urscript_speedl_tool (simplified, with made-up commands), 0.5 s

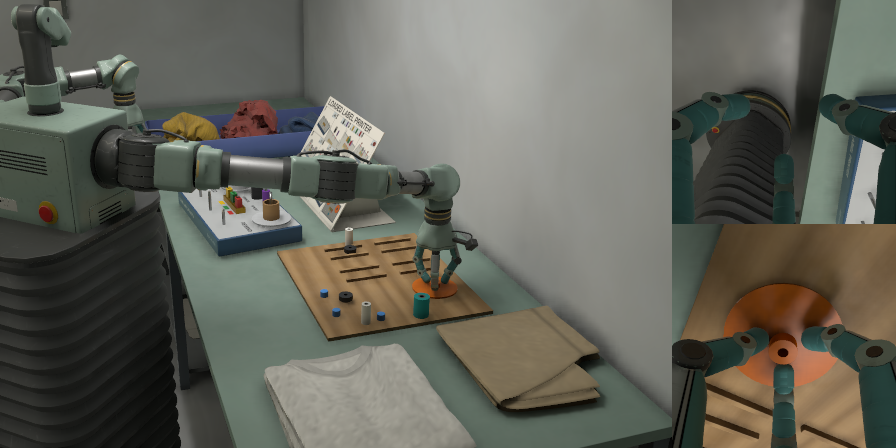R 231 835 1616, 2 100 1, -94 2 -35, 30, tips 0 -22 147, 21 12 146, -19 11 147. L -587 710 2149, 0 100 0, 64 0 77, 61, tips 0 39 146, 33 -19 146, -34 -19 146. Base. Camera 866, 0 40 92, 100 0 0

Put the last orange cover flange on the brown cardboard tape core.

right: speedl(in_tool([0.001, -0.001, 0.000, 0.00, 0.00, 0.00]), a=5)
right: rq_move(243)
right: set_thumb([0.000, 0.002, -0.002])
right: set_index([-0.011, -0.008, 0.000])
right: set_middle([0.002, 0.000, -0.001])
left: speedl(in_tool([0.000, 0.000, 0.000, 0.00, 0.00, 0.00]), a=5)
left: rq_move(144)
left: set_thumb([0.000, 0.000, 0.000])
left: set_index([0.000, 0.000, 0.000])
left: set_middle([0.000, 0.000, 0.000])
set_base([0.000, 0.000, 0.000])
